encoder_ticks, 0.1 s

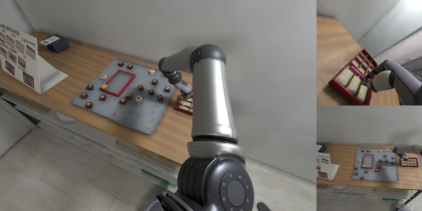R joints 119 51 6 67 -60 -87 154, 353 -513 855, -9 -2 -100, -96 -27 9, 0, tips 12 34 104, 14 45 106, 5 37 56, -8 35 49. Torso joints 760. Base. Head -46 52. Camera 104 -57 1426, 43 -44 -78, -72 -70 0
3406,2632,2111,2810,1368,1061,3801,0,12,34,104,14,45,106,5,37,56,-8,35,49,760,0,0,2048,1526,2635

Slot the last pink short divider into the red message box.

3389,2632,2112,2797,1374,1066,3805,0,13,42,103,15,37,103,6,37,56,-8,35,49,760,0,0,2048,1526,2635
